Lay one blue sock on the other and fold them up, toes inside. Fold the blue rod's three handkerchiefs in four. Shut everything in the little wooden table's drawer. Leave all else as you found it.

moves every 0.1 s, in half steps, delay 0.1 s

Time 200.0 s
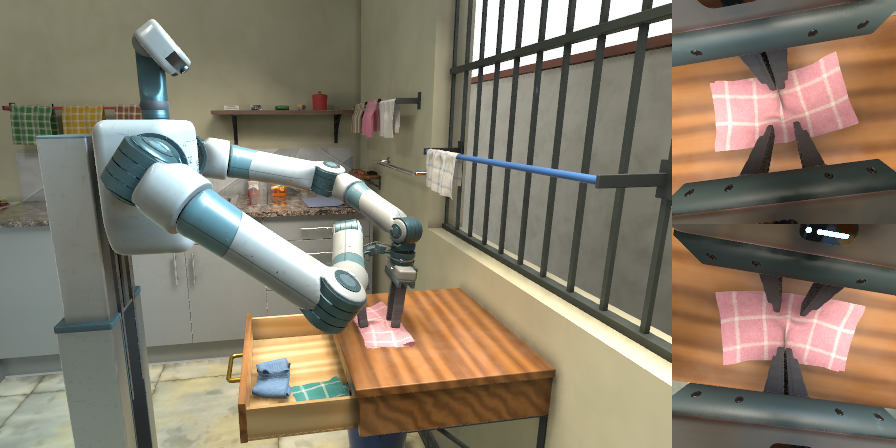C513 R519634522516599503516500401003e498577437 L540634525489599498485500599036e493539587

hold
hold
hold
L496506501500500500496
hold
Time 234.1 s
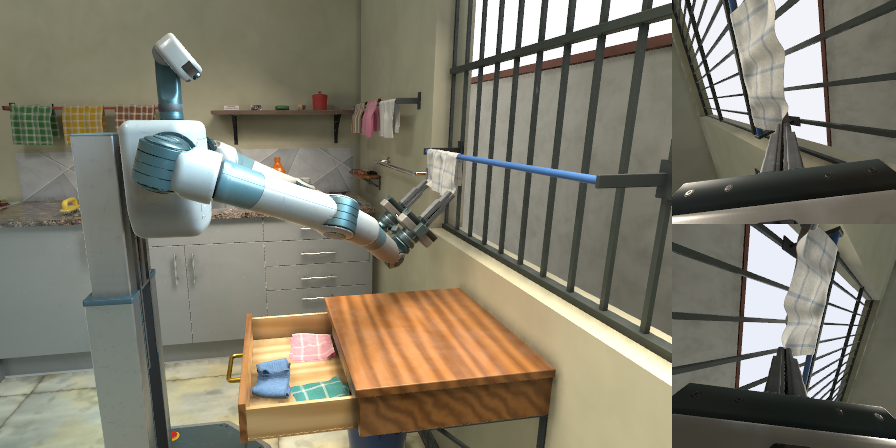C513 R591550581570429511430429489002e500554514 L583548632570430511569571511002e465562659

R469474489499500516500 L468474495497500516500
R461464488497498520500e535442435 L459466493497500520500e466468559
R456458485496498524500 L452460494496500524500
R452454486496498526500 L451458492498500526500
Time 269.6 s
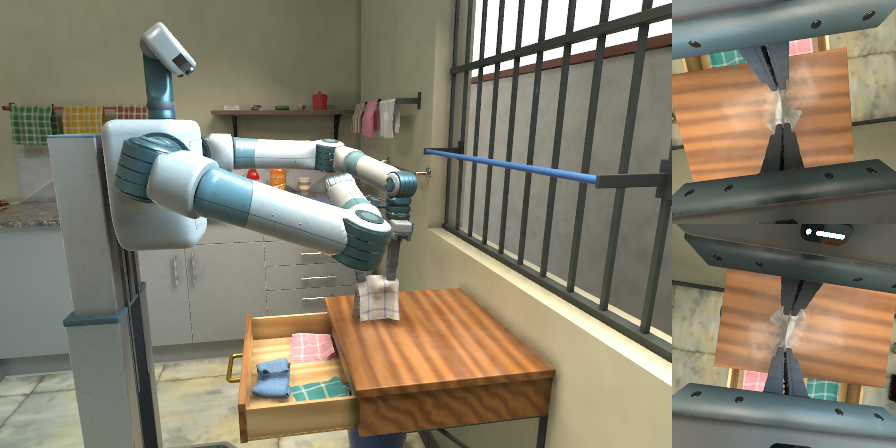C513 R517603532522598503515500401003e512549446 L538603534492600498484500599002e494521603

R417478487499500492500e515446508 L417478489501500494500
R415488486499500494500e514446514 L415486486503502494500
R415494486499500494500e513450520 L415494486503500494500
R415498484501500494500e509464522 L415498486501500494500e496488515
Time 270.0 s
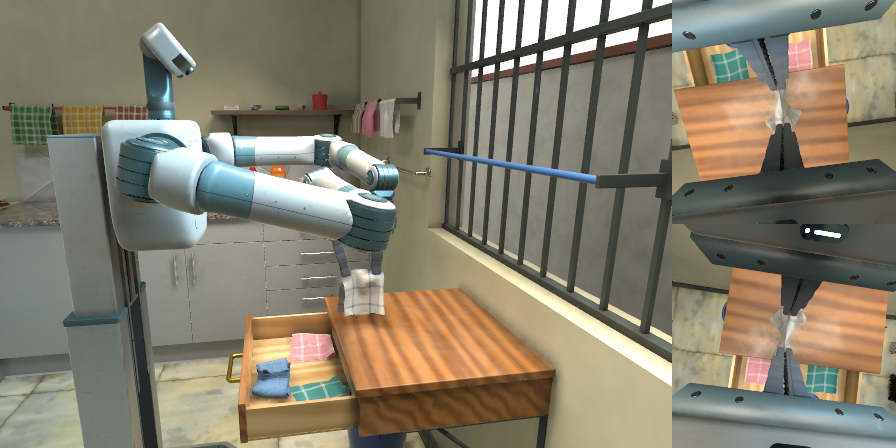C513 R506599530527596504515500401003e514541447 L526599533495600499484500599002e492518608

R413500486501500494500e509462532 L413500486501500494500
R413502486501500494500e506468541 L413500486501500494500
R415502486501500494500e507460546 L415502486501500492500
R419502487501500494500e504462553 L419504487
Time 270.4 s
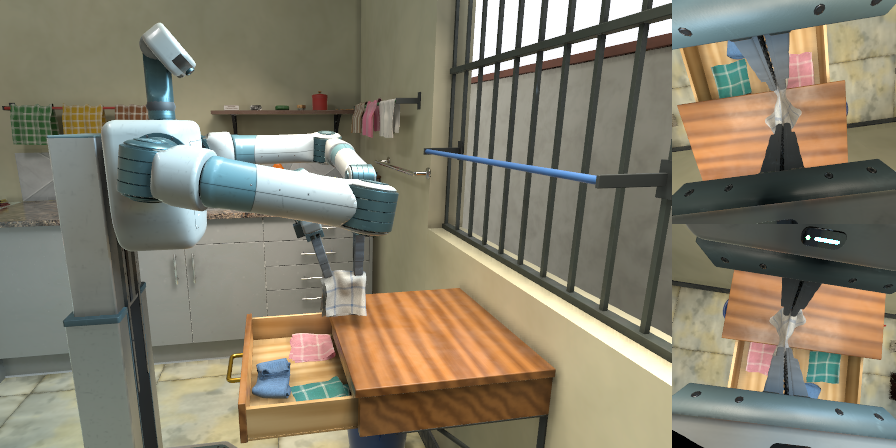C513 R494599528530595505515500401003e515535452 L514599531499600500484500599002e491515611

R425506488501500494500e503456559 L425506488501500494500
R431510489e501460559 L431510489501500494500
R437524488499500496500e497486558 L437524490
R443538489e495518546 L443538491501500496500
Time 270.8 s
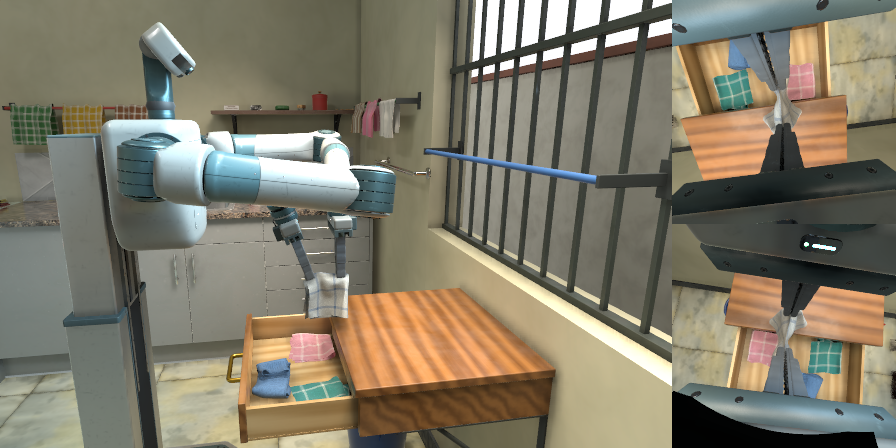C513 R482600526534594505515500401003e516529461 L502600529502600500484500599002e491515611

R451552490e490544537 L449552492
R459556493500500498500e490554527 L457556493
R468548495 L468548495
R476536496 L478536497
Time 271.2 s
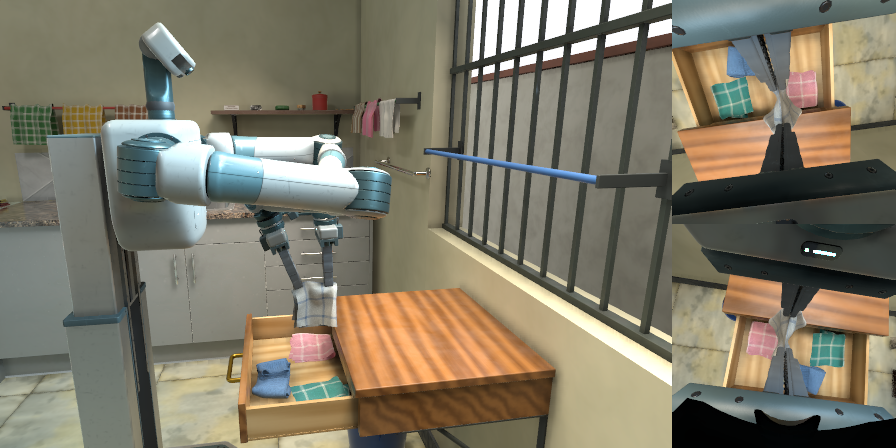C513 R475606525535594505515499401003e515533468 L495606528504600501484500599002e492519609

L486520498
L492510497
hold
hold
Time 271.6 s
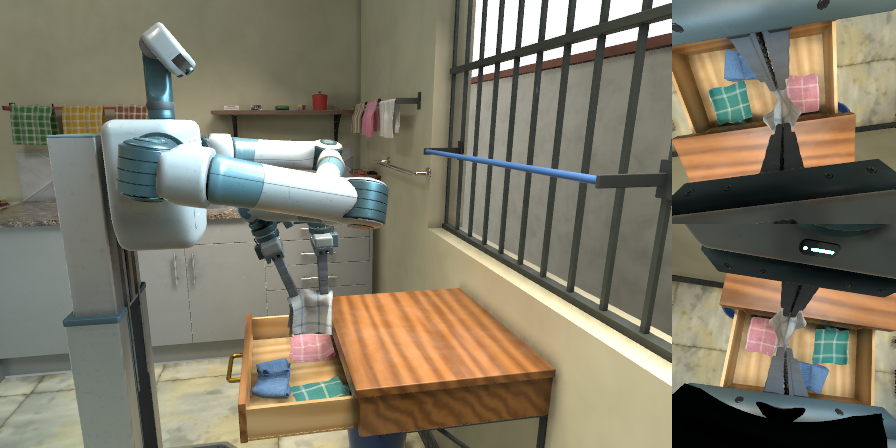C513 R472611524535593505515500401003e514537470 L492611527504600501484500599002e492523609

L498498500500500498500
L498498500
hold
hold
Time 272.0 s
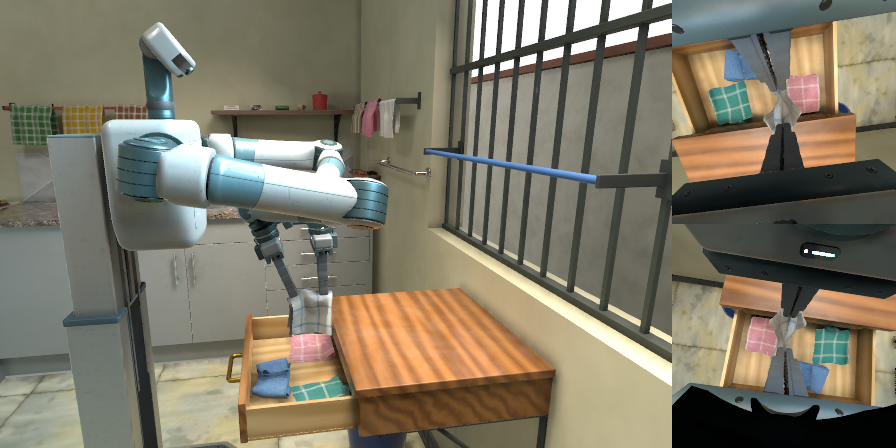C513 R472612524535593505515500401003e514538470 L492612527504600501484500599002e492523608

hold
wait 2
R500500502 L500498502 B499499500
R503500505 L503498505 B498498500
R505500507 L507498509 B496497500
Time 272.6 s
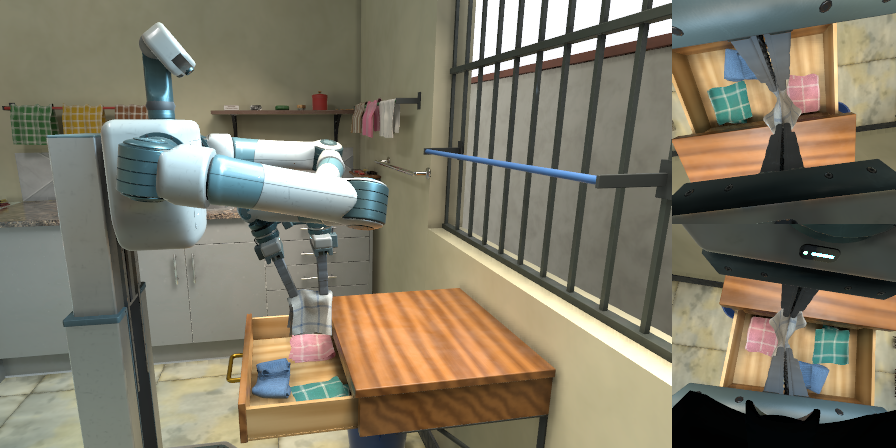C513 R472612524535593505515500401003e514538470 L492612527505600501484500599002e492523608

R508498511 L510498512 B494495500
R512498516 L512500516 B493494500
R515498521 L515498521 B492492500
R519498523 L519500523 B491492500
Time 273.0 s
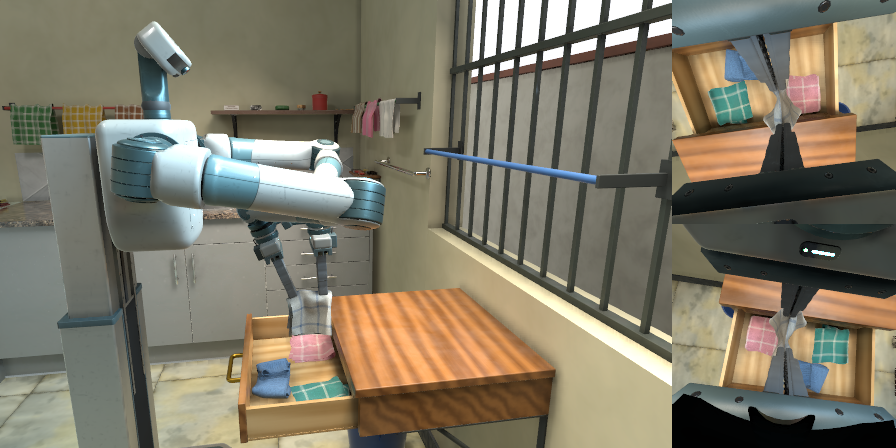C513 R471612524535593505515500401003e512537468 L491612527505600501484500599002e489523608

R522498528 L522500528 B489491500
R524498530 L524498530 B488490500
R523498532 L525498532 B488489500
R526498530 L525498532 B488489501
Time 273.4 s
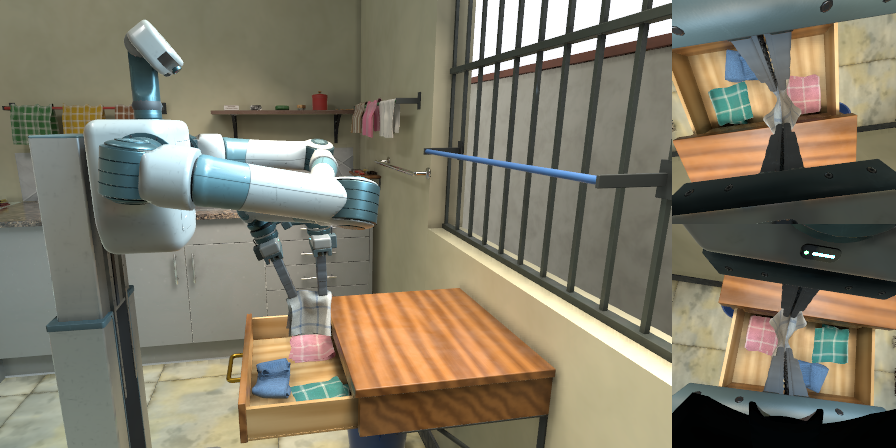C513 R471612524535593505515499401003e508536464 L491612526505600501484500599002e484522607

R527498533 L527498533 B488489500
R529498535e501486506 L529498535 B487489500
R527498535e501488506 L527498535 B488489500
R525498532e501486508 L525498532 B488490500
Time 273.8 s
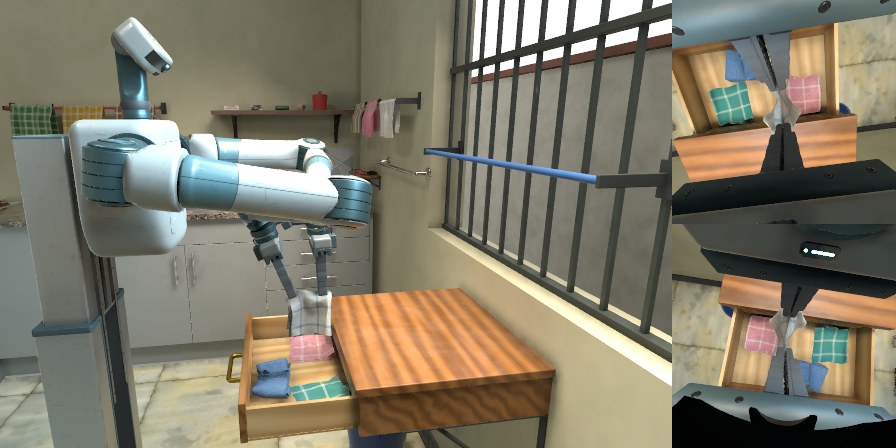C513 R471612523535594505515499401003e504535460 L491612526504600501484500599002e478522607

R524498530 L524498530 B489491500
R524498528 L524498528 B490491500
R520498526 L520498526 B491492501
R519498521 L519498523 B492493500
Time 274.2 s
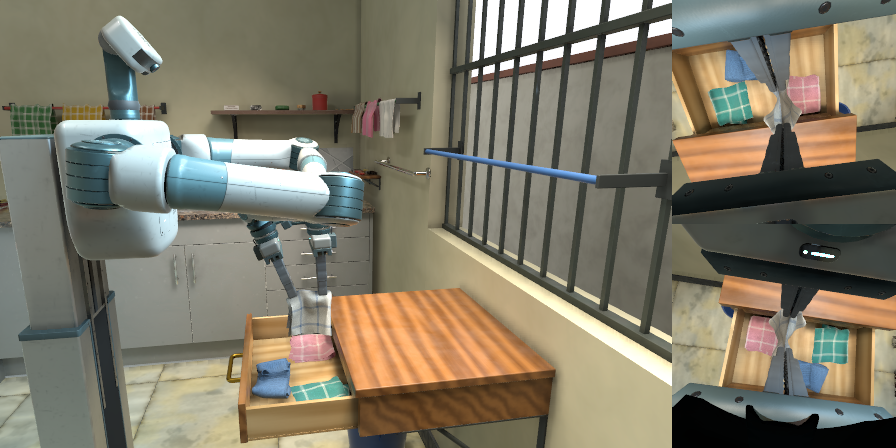C513 R471612524535593505515499401003e500533457 L491612527505600501484500599002e472521606

R515498519 L515498519 B493495500
R510498514 L512498516 B495496500
R506498511 B497497500
R503498507 L505500507
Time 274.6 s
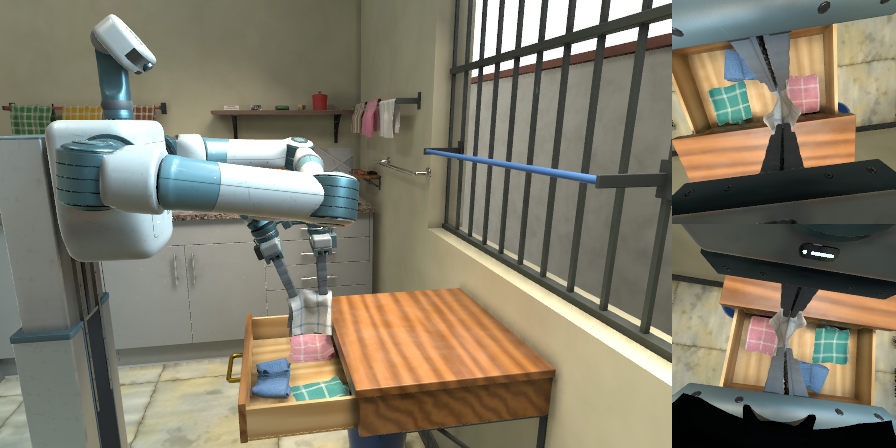C513 R471612524535593505516500401003e498532455 L491612527505600501484500599002e468521606

R502498502
hold
L498498500
hold
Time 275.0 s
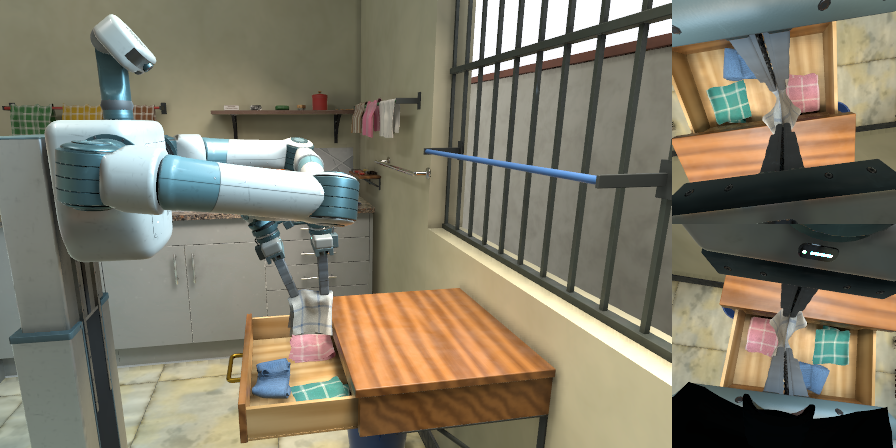C513 R472612525535593505515500401003e497532455 L492612528505600501484500599002e468521606

hold
hold
hold
hold
hold
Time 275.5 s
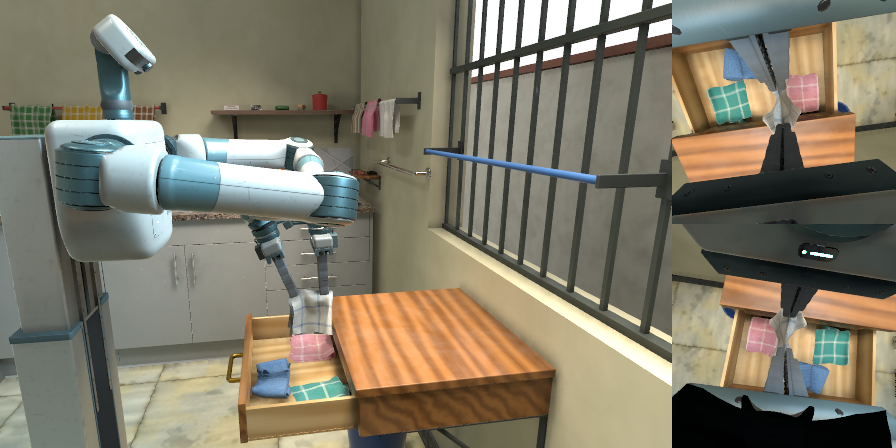C513 R472612525535593505516500401003e497532455 L492612528505600501484500599002e468521606

R499498492 L499498492
R501500482 L501500484
R503502466 L503502466
R506504448 L506504448
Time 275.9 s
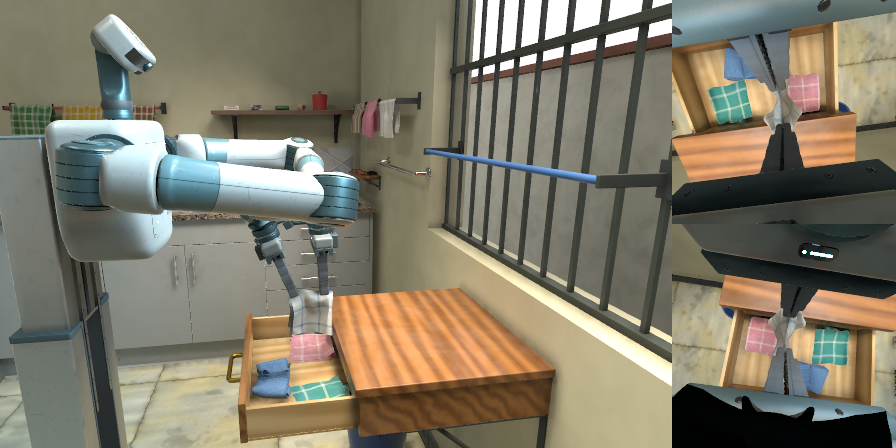C513 R472612524535593505516500401003e498532454 L492612527505600501484500599002e468521605

R509508433 L509506431
R511510419 L511510419
R512512413e508498410 L512512413
R510514410e505500408 L512514411500500498500
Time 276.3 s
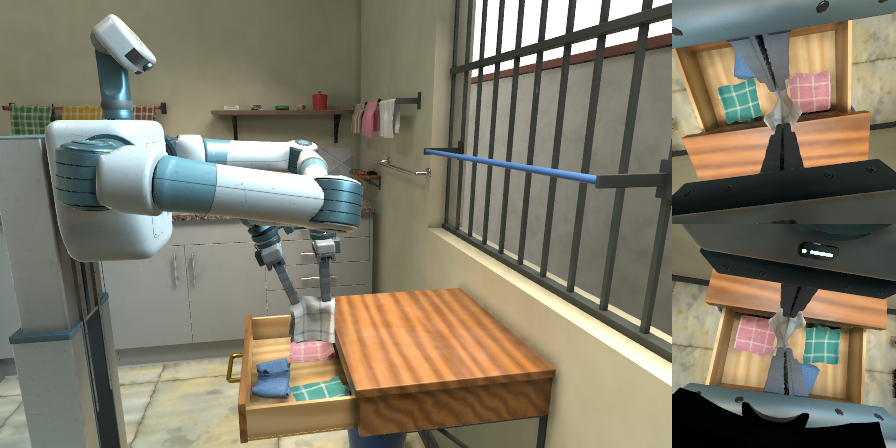C513 R474613515535593505516500401003e499533446 L493613519505600501484500599002e472523597

R512516413e503496407 L512514411
R512518413 L512516411
R512518413 L514518411
R512520413 L514520411
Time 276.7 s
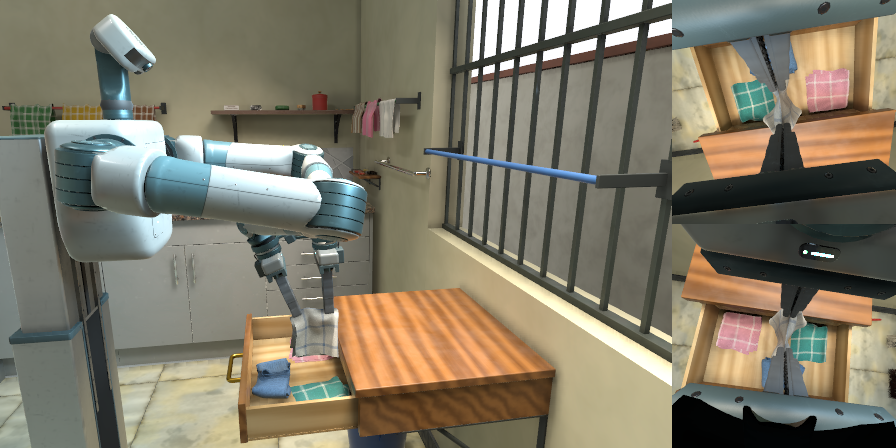C513 R476616500535593506516500401003e499533432 L496616503505600501484500599002e477525585

R512522413 L514524413
R512526413e484504398 L512526415
R511530417e480506400 L511530417e512526415
R511532421e477506405 L511532419e507526416
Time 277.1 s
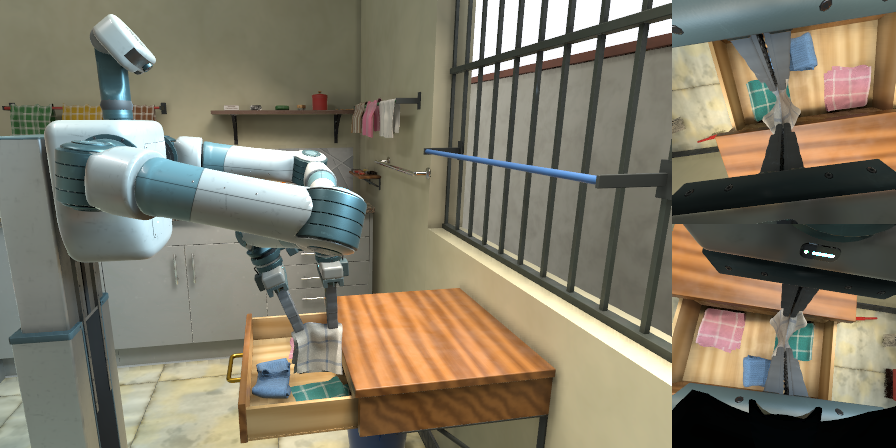C513 R478620487535593506516500401003e497534416 L498620490505600501484499599002e479529571

R511536429e477506413 L512534427
R510536439 L510536437
R508530453 L507530455
R503522468 L505524470
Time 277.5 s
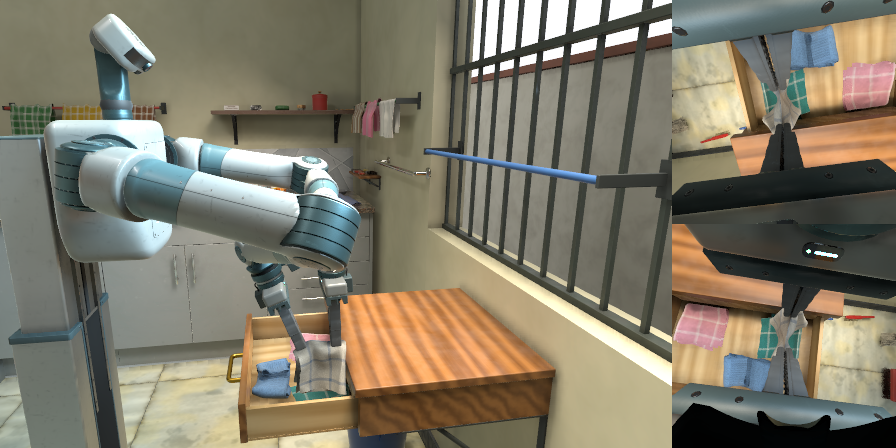C513 R480625476535593506516500401003e494535403 L500625479505600501484499599002e480533559

R501512482 L503512484
hold
hold
hold
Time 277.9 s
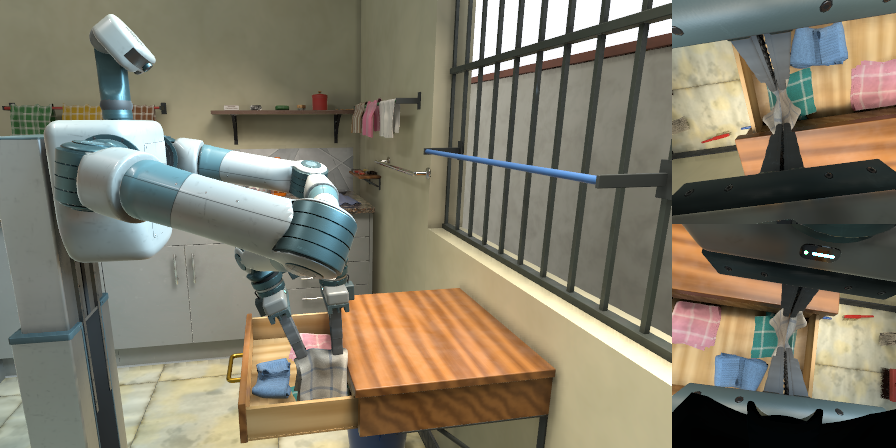C513 R481628473535593505516500401003e492537398 L501628476505600501484500599002e480536555

hold
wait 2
L497498504
hold
hold
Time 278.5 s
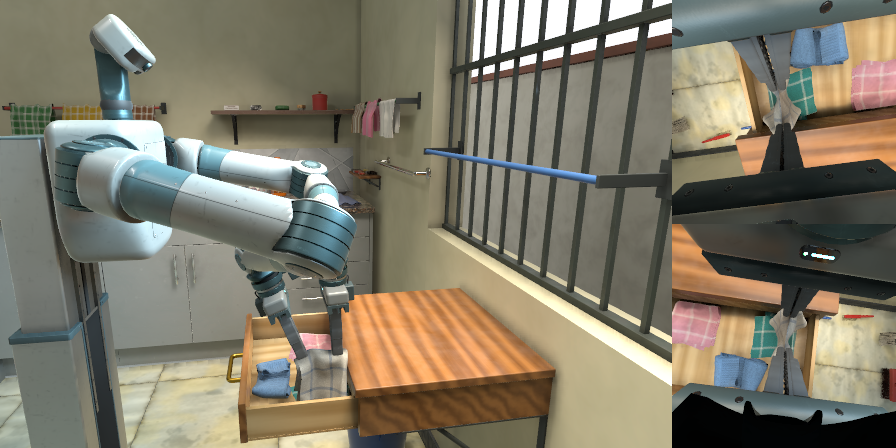C513 R481628473535593505515500401003e492537398 L501628476505600501484500599002e480536555

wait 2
R497504504 L499502504
R497508508 L499508508
R496514515500500498500 L496514515
R494516523 L494516523
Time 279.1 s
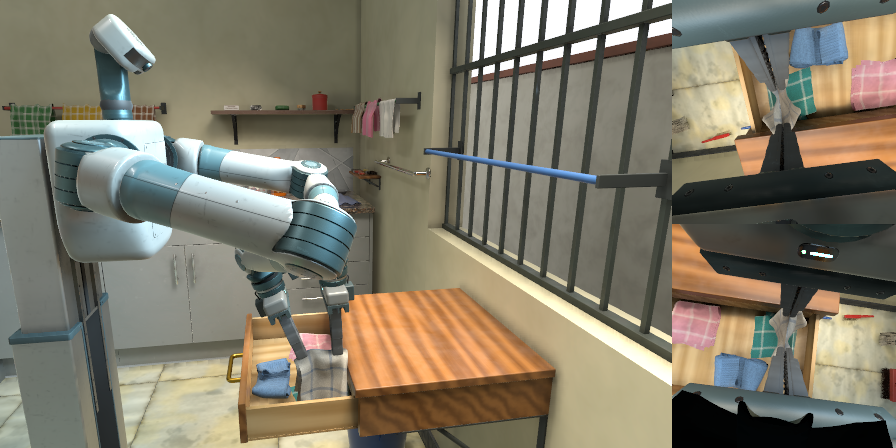C513 R481628473535593505515500401003e492537398 L501628476505600501484500599002e480536555

R492514535 L492514535
R491508545 L491508545
R490504553e515512557 L490504553
R489500557e515512561 L489500557
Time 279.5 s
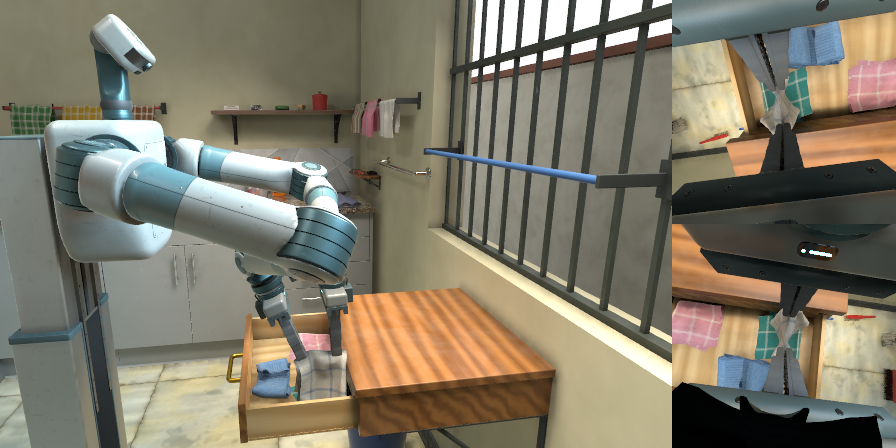C513 R480631477536593506515500401003e493541403 L500631480505600501484500599002e480537559

R489500559e514510563 L491500559
R487500559e512510563 L489500559
R487500559e511512560 L489500559
R487500559e509512560 L489500559
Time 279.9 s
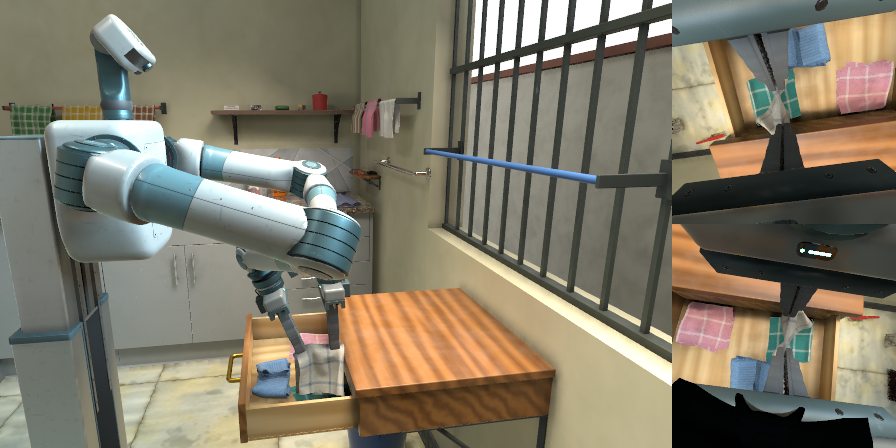C513 R479631486536593506515500401003e495543413 L499631489505600501484500599002e479537567

R487502557e507512556 L489502559
R489502557e505512558 L489504559
R489506557e503514557 L489508557
R489508557e501514557 L489510557
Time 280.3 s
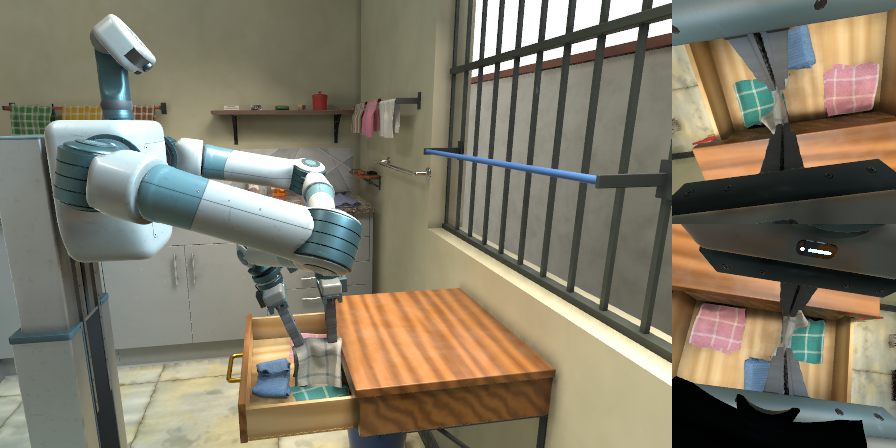C513 R477632494536593505515500401003e496545423 L497631498505600501484500599002e478536576

R489514555e499516557 L489514555
R490518553 L490518553
R490524551 L490524551
R490526547 L492528549
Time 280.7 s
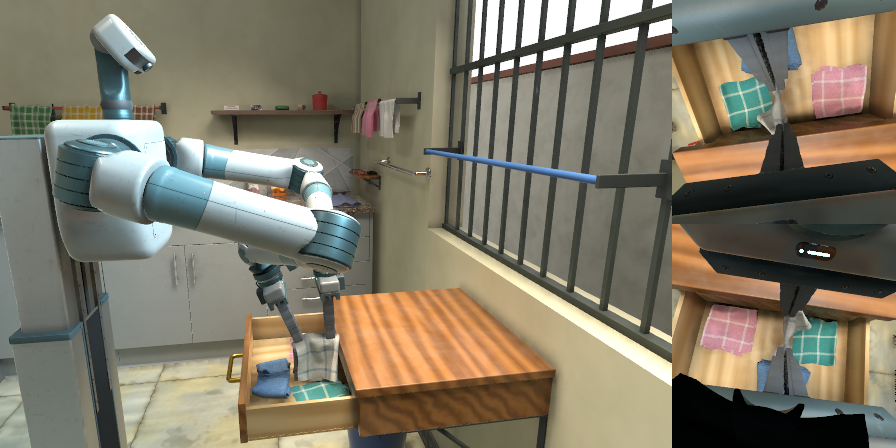C513 R476634503536593505515500401003e496547432 L496634506505600501484500599002e476537583

R493530545 L493534545
R493534543 L495536544
R493538541 L496540540e485518528
R494540538 L498540540e486518526
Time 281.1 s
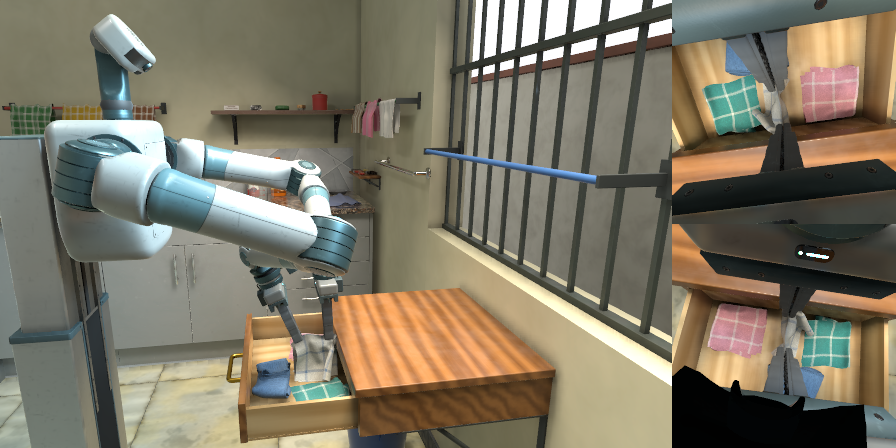C513 R475637509536593505515500401003e495552439 L495638513505600501484500599002e473539589

R496542536 L496542538e486520522
R497542534 L496544536e487522520
R497542534 L497544532
R497544534502500500500e487524528 L499546532
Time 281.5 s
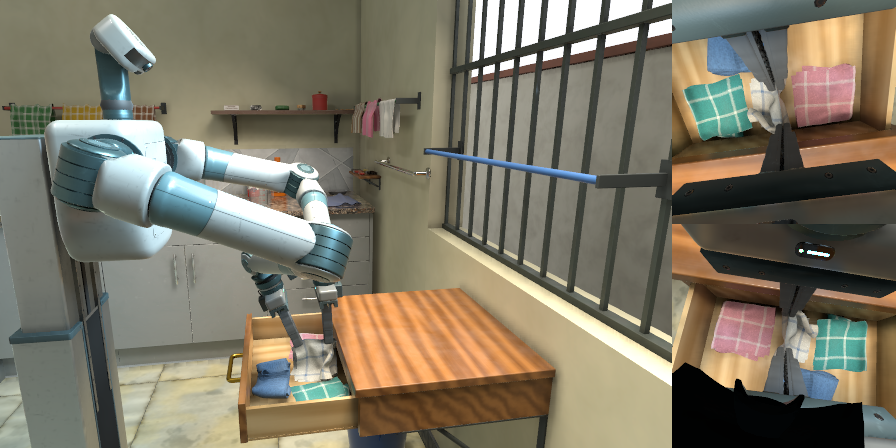C513 R475645516536593505515500401003e493556444 L495645519505600501484500599002e471542593

R497546532 L498548528
R496546528 L496548526
R495544521 L497546520
R496540515 L496542515
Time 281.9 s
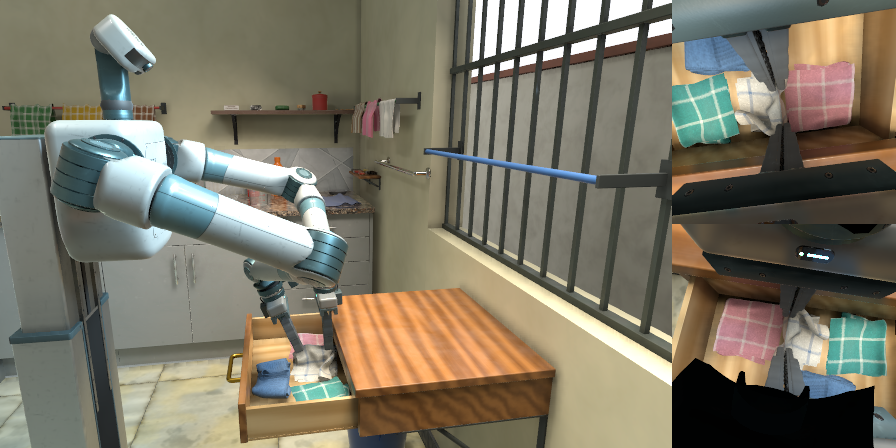C513 R475652521536593506515500401003e491561449 L495652524505600501484500599002e469546595

R496532510 L496534512
R497522508 L497524508
R497514504
L498506502
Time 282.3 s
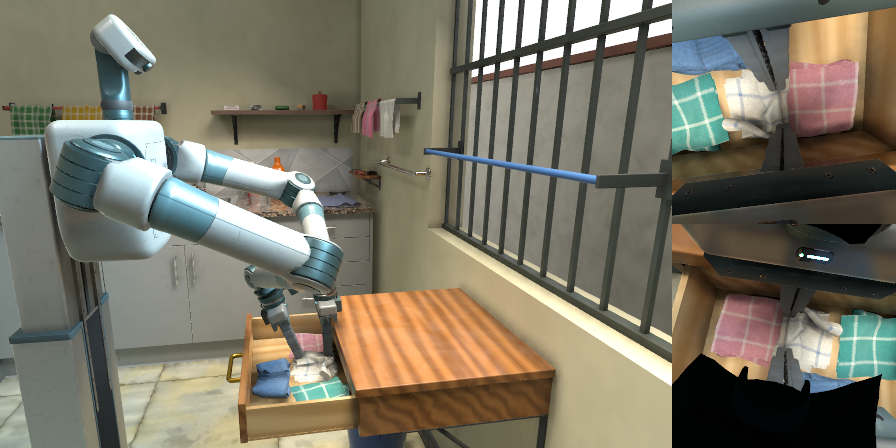C513 R474658523536593506515500401003e488565450 L494658526505600501484500599002e468549596

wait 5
L500498498
hold
hold
L498500498
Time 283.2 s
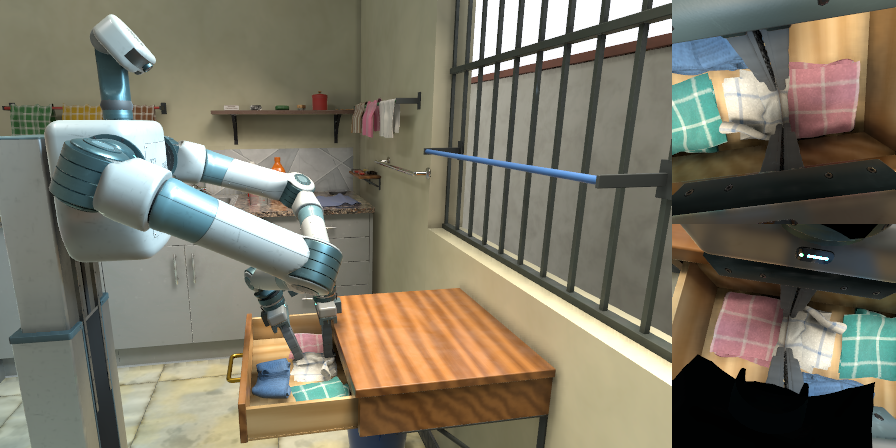C513 R474659524536593506515500401003e488565451 L494659526505600501484500599002e467550596

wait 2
R497492495 L499494496
R497486491 L499486494
R496472485e511480492 L498470488
R495458479 L497456479
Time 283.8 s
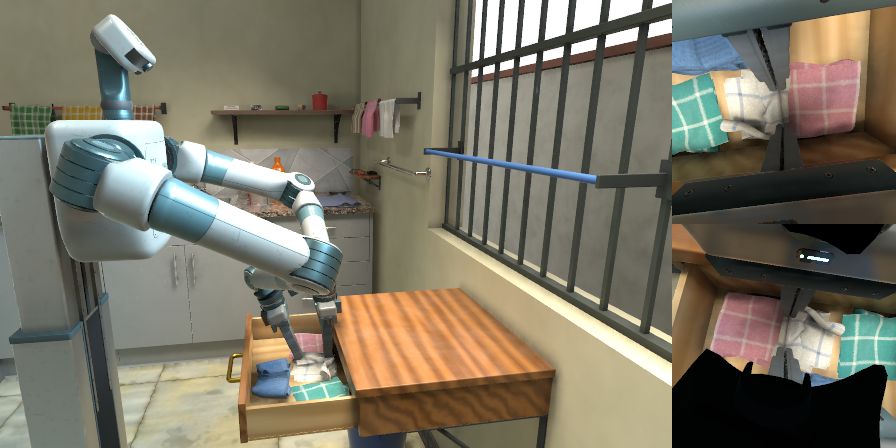C513 R474658523536593506515500401003e488565450 L494658526505600501484500599002e468550596

R495444471 L497442471
R495436465498500502500 L497434467500502500500
R498428461 L497426465
R498426463e523450469 L498424463
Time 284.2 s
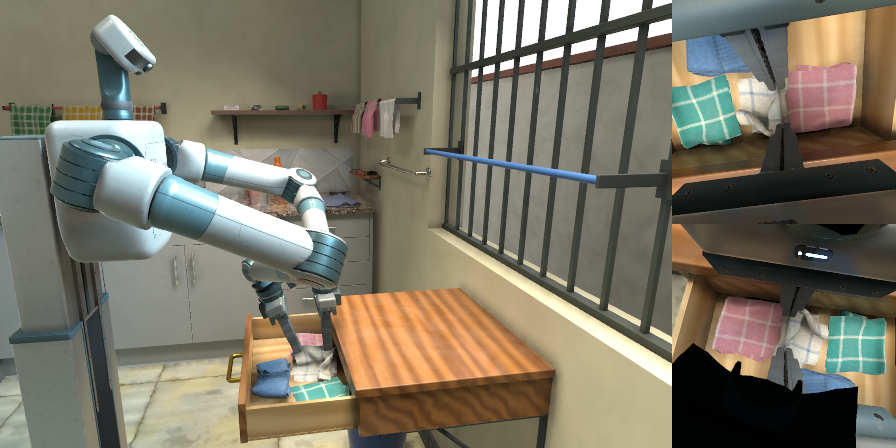C513 R474650519536593506515500401003e491561447 L494650522505600501485500599002e469546595

R500424462e523446469 L500424464
R502424462e521446467 L502424462
R502426460e520448463 L502426460
R503428456e517452458 L503428456
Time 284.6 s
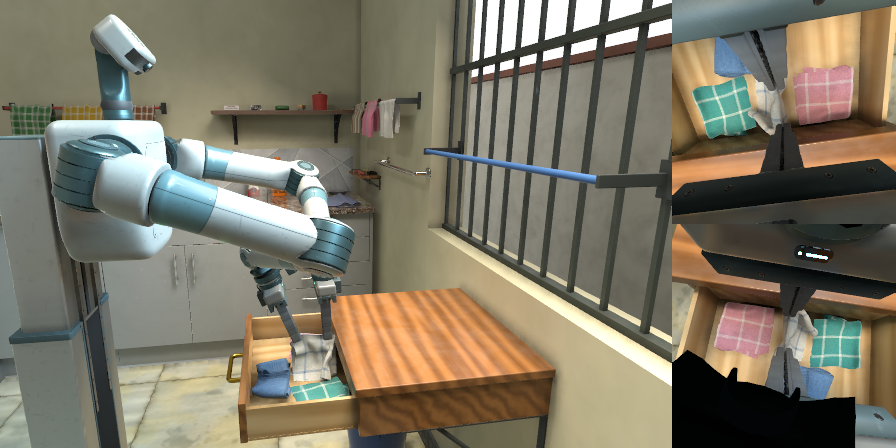C513 R474638513535593506515500401003e494553443 L494639516505600501485500599002e472540593

R504430452e517446454 L504428450
R505432446 L505430446
R505442442 L505442442
R506456436 L506456436
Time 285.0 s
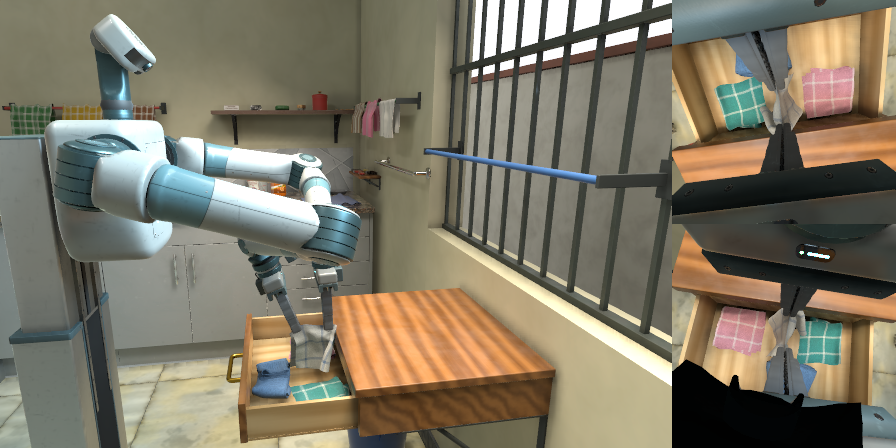C513 R475628506535593506515500401003e497545436 L495628509505600501485500599002e475533588

R509474431 L509472431
R510486425e499478417 L510484425e520494428
R511492419e494480410 L513490419
R511496417e490480407 L511494417
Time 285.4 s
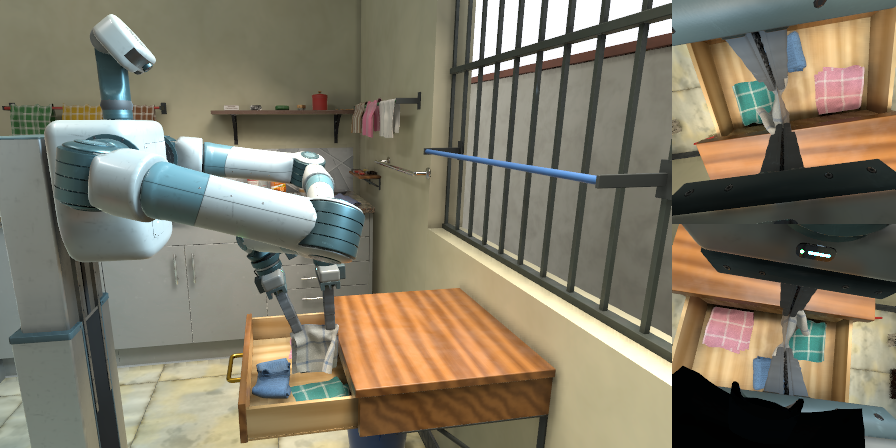C513 R476624496535593505516500401003e497541425 L497624499505600501485500599002e478531579

R511502417e487482405 L511500417
R511508421 L511508421
R509514429 L512514427498500498500
R508518436 L510520437
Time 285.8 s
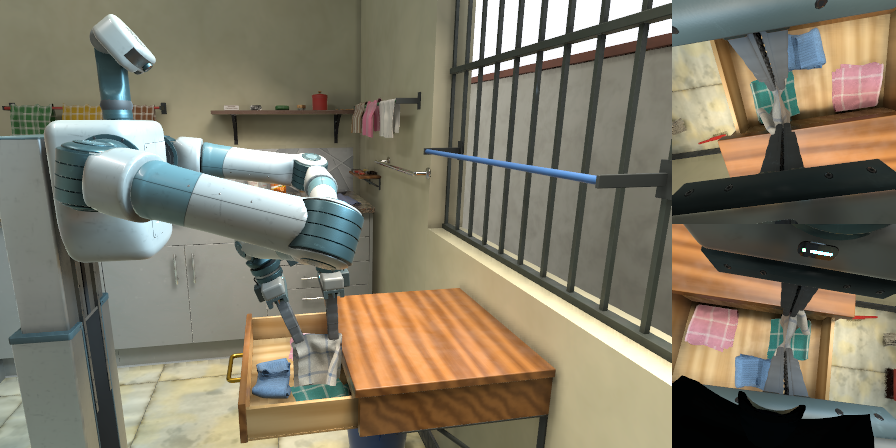C513 R478624483535593506516500401003e496538411 L499624486505600501485500599002e480531567

R506518452 L508518453
R503514468 L503514466
R501508482
hold
